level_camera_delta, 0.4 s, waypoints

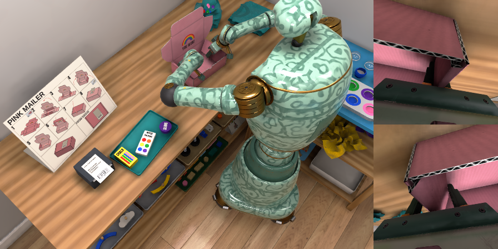R 139 1311 1307, -31 89 33, -73 0 -69, 58. L -30 1321 1147, -30 90 31, -72 0 -69, 9. Base. Camera 1341, 0 84 54, 100 0 0

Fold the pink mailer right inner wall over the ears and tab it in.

R504500504500500500442 L500503500502500501499 B500500500
